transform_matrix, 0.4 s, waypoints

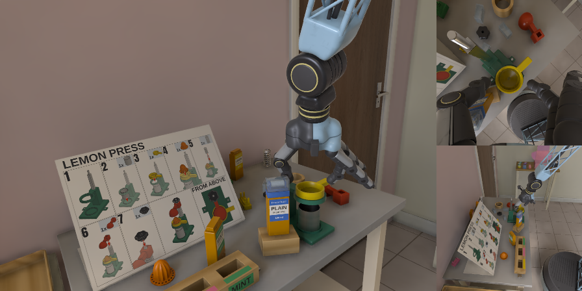R 650 36 160, 32 -16 -93, -45 -89 0, 76, tips 0 -51 175, 30 117 164, 0 48 178, -30 123 159. Base. Camera 80 383 456, 93 -21 -30, -24 -97 -8
matrix: 0.835 -0.451 0.315 0.650 -0.420 -0.892 -0.165 0.036 0.355 0.005 -0.935 0.160; gripper: 0.076; thumb: 0.000 -0.051 0.175; index: 0.030 0.117 0.164; middle: 0.000 0.048 0.178; ring: -0.030 0.123 0.159
base: 0.000 0.000 0.000

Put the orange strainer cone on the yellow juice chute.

matrix: 0.935 -0.123 0.333 0.648 -0.114 -0.992 -0.046 0.039 0.336 0.005 -0.942 0.218; gripper: 0.057; thumb: 0.000 -0.042 0.175; index: 0.030 0.124 0.158; middle: 0.000 0.039 0.177; ring: -0.030 0.124 0.157
